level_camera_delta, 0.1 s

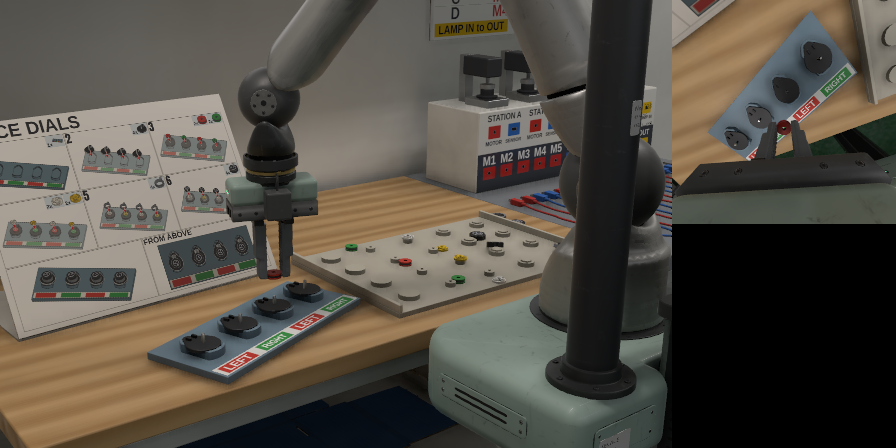R -83 413 1149, 0 100 0, 96 0 28, 19. Base. Camera 507, 0 29 96, 100 0 0

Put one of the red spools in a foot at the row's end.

R465504465500485500491 B500500500
